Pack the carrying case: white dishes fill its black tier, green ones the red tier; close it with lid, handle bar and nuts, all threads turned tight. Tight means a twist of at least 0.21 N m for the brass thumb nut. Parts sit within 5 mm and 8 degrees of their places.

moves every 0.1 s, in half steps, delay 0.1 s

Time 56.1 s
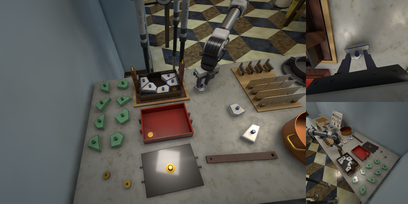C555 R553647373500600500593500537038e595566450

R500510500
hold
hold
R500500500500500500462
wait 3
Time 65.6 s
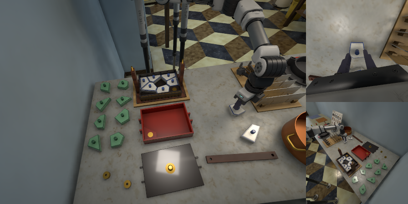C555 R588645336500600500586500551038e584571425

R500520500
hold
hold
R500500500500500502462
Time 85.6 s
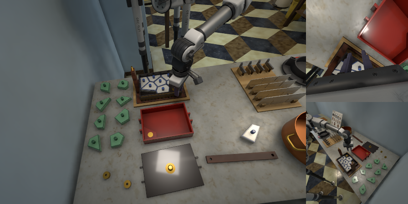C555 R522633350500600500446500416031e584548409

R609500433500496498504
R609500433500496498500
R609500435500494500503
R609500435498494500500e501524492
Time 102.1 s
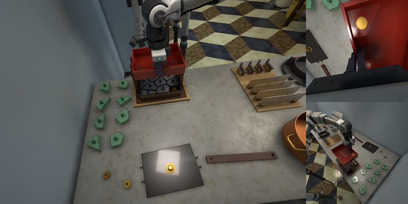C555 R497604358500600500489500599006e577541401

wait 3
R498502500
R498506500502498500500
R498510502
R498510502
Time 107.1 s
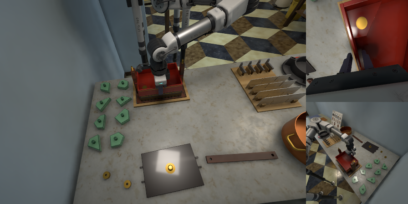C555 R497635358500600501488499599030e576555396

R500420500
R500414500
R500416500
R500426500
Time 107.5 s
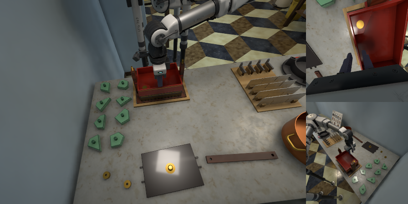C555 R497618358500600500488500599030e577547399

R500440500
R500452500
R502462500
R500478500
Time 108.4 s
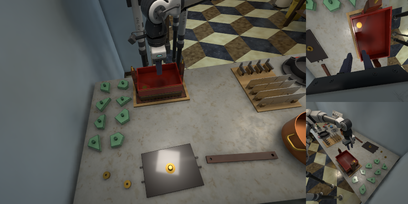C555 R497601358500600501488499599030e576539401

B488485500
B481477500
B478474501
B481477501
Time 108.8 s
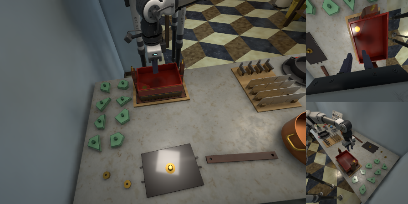C555 R491601362499600501488499599030e570540405

B488485500
hold
R502502498500500500500
hold
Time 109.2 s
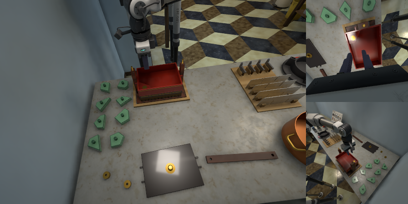C555 R483601367500600500488500599030e563539410

hold
hold
hold
hold
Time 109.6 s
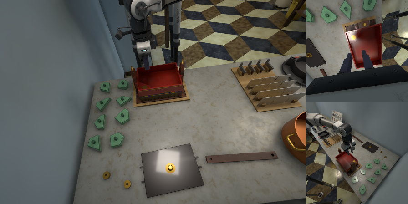C555 R484601367500600500488500599030e563539410

R480500482
R457500461500504500500
R436500437500520500500
R422502423500536500504
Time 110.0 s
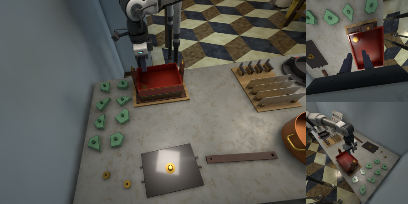C555 R480601363500600500489499599030e559539405

R412510416500552500500
R407520414498564500507
R414544419498570500500
R425570428498572500508
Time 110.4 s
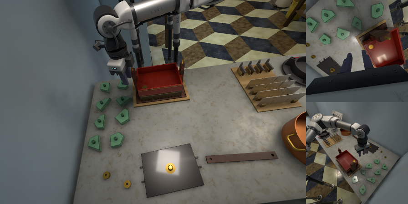C555 R464603348500600501518499598030e542544387

R443594444498566502500
R464606464498558502500
R482602480498544500500
R493586491498528500500
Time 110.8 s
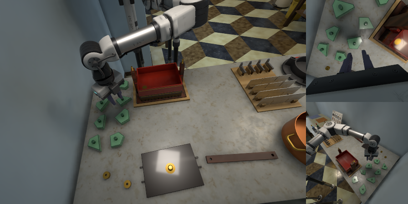C555 R450622334500600501566499575035e528557377

R498568498498514500500
R500550500
R500528500
hold
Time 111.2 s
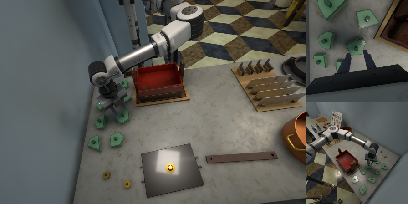C555 R449636333501600500576499565038e526564376

hold
hold
hold
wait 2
R498520498
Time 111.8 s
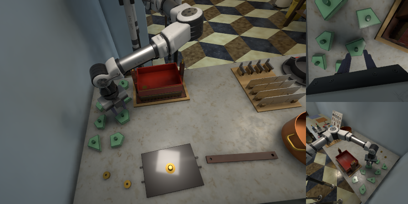C555 R449638333500600500576500565038e526565376

R496542496500500502500
R496548498
R498538498
R500526500
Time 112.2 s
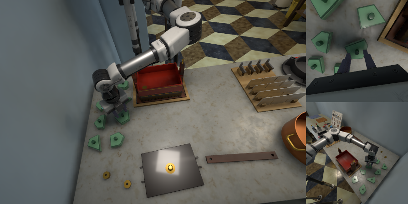C555 R448645332500600500576500565038e526569375

R500518500
R500510500
R500504500
hold
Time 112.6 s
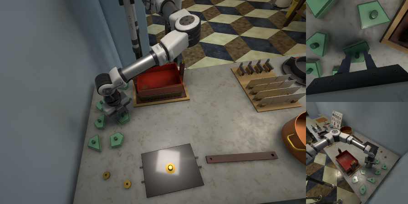C555 R448649332500600500576500565038e525571375

R500500500500500500462
hold
hold
hold
hold
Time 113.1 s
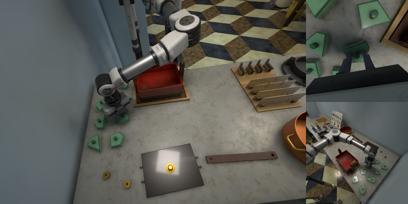C555 R448649332500600500576500565026e525571375

hold
hold
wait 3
R500474500
R502444502500496500500
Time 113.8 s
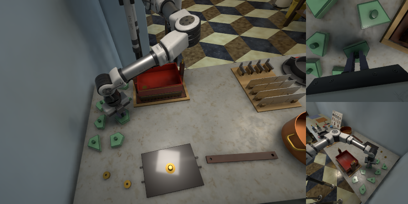C555 R448649332500600500576500565014e525571375

R506414503500476500500
R515398508500450500500
R535398520500426500500
R552408530502412500500
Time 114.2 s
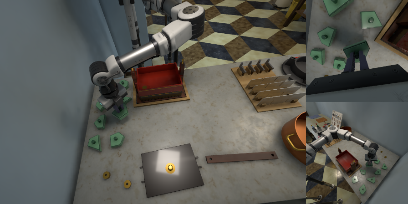C555 R449633333499600500562501578014e528562377

R567430538502406500500
R573454542502404500500
R578474545502402500500
R580484547502402500500
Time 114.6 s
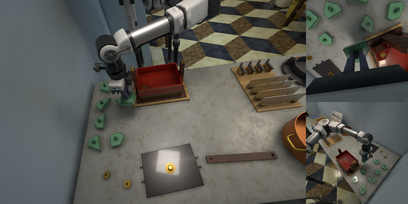C555 R462617340500600500500500600014e541551385

R582494547502402500500
R582498547502402500500e566480567
R584500548500402500500
R589500552500404500500
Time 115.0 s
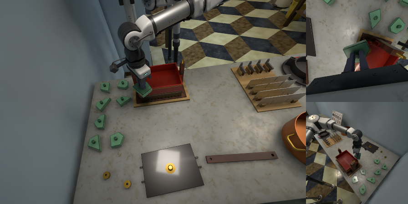C555 R480615351500600500434500575014e555545398

R595502555502410500500
R595504555502418500500
R584506548500440500500
R569506540500466500500
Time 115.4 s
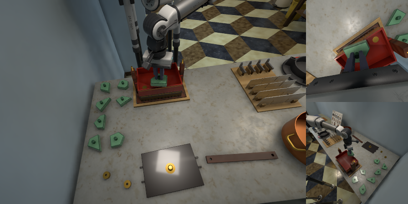C555 R499616362500600500402500518014e568540418

R554510530502486500500
R539514522
R521510510
hold
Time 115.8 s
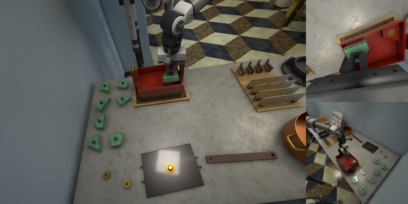C555 R511618369499600500400499502014e574540431

R500500500
hold
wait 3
R502502498500498500500
R504506496
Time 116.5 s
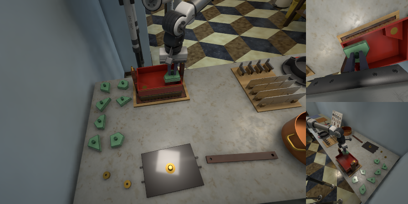C555 R512619369500600500400500502014e575540432

R504510496
R502512496
R500516498
R500520500
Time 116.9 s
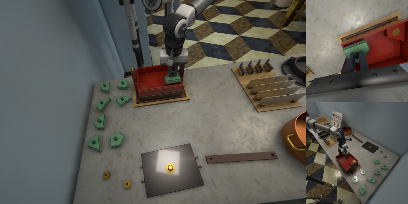C555 R513621369500600500400500501014e575541431

R502514500
R502504500
hold
hold
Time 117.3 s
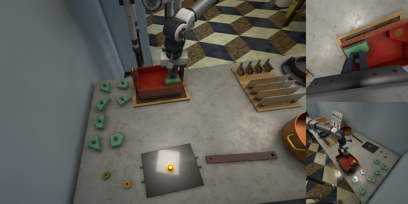C555 R513623369500600500400500501014e575542430

R500512498
R502524498
R502532498
R502532500
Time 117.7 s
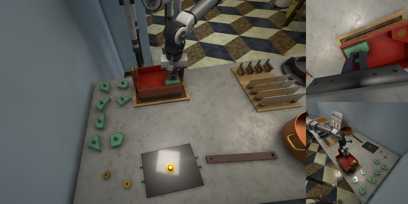C555 R513627368500600500400500501014e575544430

R500530500
R500522500
R500512500
hold
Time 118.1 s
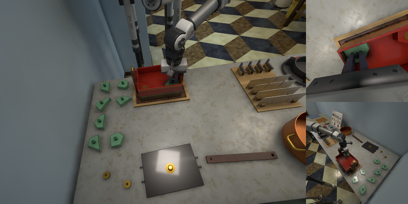C555 R513632368500600500400500501014e575547428

hold
R500504500498500500510
R500504500500500500507
hold
hold
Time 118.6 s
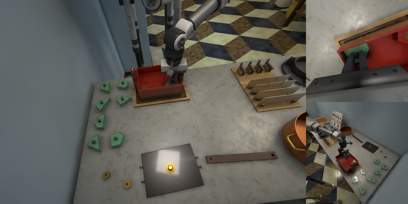C555 R513632368500600500400500501014e575547428

hold
hold
hold
hold
R500478500
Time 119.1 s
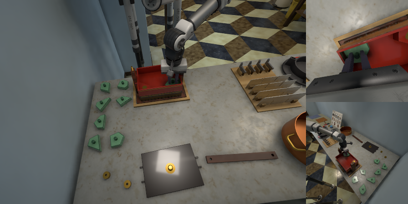C555 R513633368500600500400500501021e575547428

R496454498
R470446487498494500500
R440454473500484500503
R413472460500476500500
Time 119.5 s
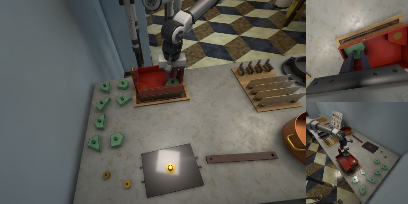C555 R511625367500600500400500500021e574543428

R396490456500470500508
R389498461500466500500
R385500467500462502507e427500406
R383500478500460502500e423502414
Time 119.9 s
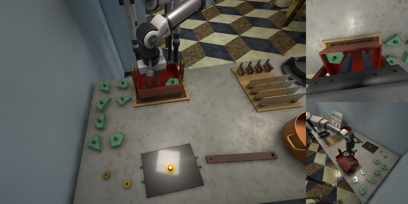C555 R487621358500600500403500475035e562540408

R382500486500460500503e418500421
R383500496498460500500
R384504506498462500500
R394520510500468502500
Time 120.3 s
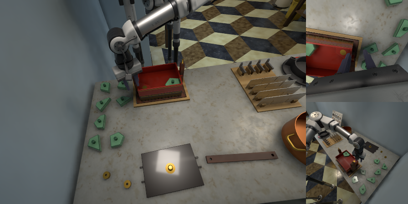C555 R462622355500600500415500448038e545540391

R410540509500474502500
R440556507500482500500
R466558504500490500500
R486552502
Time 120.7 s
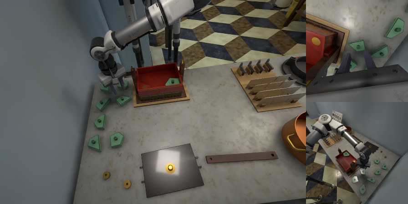C555 R446631357501600500425501434038e529543381

R496542500
R500524500
R500508500
hold
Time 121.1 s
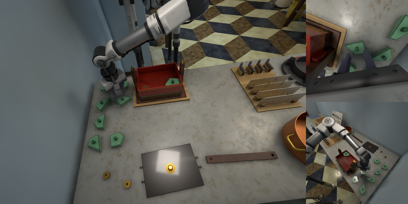C555 R444638357500600500425500434038e526547378

R500500500
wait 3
R500522500
R500542502
R500546502
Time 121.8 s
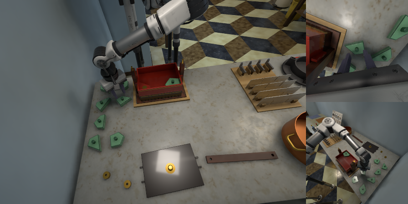C555 R444640357500600500425500434038e526548378

R500538500
R500528500
R500520502
hold
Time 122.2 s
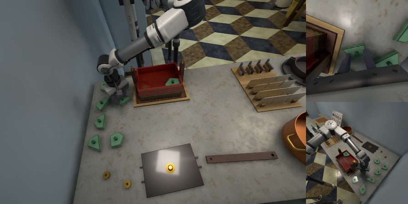C555 R445648357500600500425500434038e525553377

hold
R500500500500500500463
hold
hold
hold
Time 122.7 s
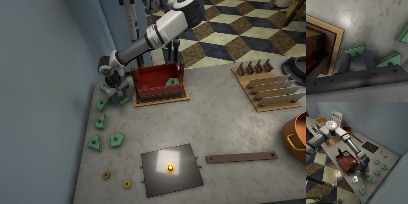C555 R444649357500600500425500434038e525554376

hold
hold
hold
hold
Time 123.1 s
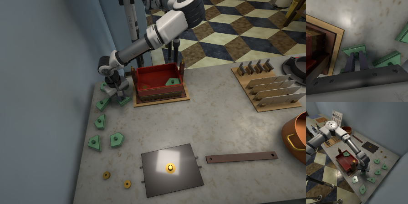C555 R444649357500600500425500434014e525554376

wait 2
R500472500
R500442500500502500500
R500410500500518500500
R500392500500536500500
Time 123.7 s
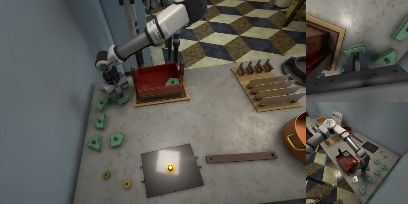C555 R444641357500600500424500435014e525550377

R502378500500556500500
R504372502500572500500e521458524
R508370503500586500500e530492517
R519376506500594498500e532504514
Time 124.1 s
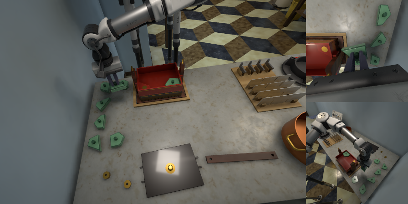C555 R445615357500600499403500475014e529539382

R546400513500598498500e547502525
R572426526500600498500e567502538
R592460544500600500500e586520550
R600486563502600500500e596524563
